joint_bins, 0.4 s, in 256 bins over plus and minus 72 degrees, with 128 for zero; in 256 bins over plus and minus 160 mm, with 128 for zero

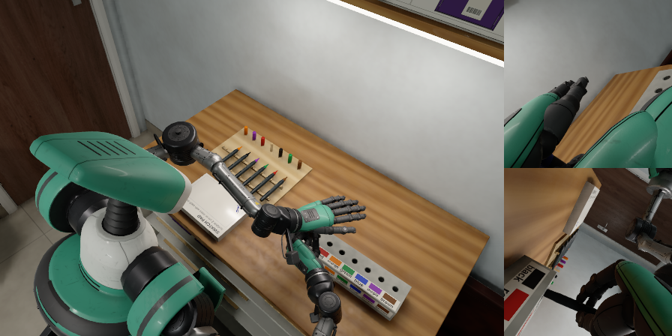R joints 137 114 -124 131 153 -39 -162, 483 -249 117, 92 34 -17, -34 94 1, 8, tips 15 34 124, 25 56 126, 6 58 125, -10 43 56, -22 42 51. L joints 115 -11 -91 87 33 -71 82, 523 -286 120, 42 -20 -88, -78 42 -47, 29, tips 55 -104 74, 27 -143 97, 4 -153 102, -18 -145 97, -40 -122 85. Torso joints 105. Base. Camera -3 -497 970, 48 46 -75, 71 -71 2

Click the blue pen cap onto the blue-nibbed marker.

128 128 129 128 128 128 129 0 128 128 128 128 128 128 128 128 128 128 128 128 128 128 128 127 129 129 129 127 128 127 80 129 129 128 128 128 128 128 128 128 128 128 128 128 128 128 127 128 128 128
